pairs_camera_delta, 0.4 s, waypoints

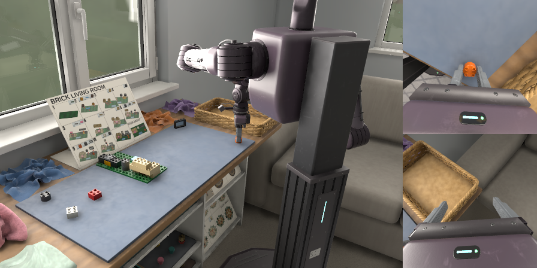R 404 -156 1669, -15 40 90, 98 -6 19, 110. L 171 17 1562, -3 91 41, 5 -40 91, 30. Base. Camera 683, 3 -91 -41

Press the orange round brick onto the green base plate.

R: position x=+0 y=+0 z=+0 | L: position x=-78 y=-17 z=-37 rotation rx=+0.7 ry=-21.1 rz=-9.3 grip=-30 | base forward=+0 left=+0 turn_left=+0.0
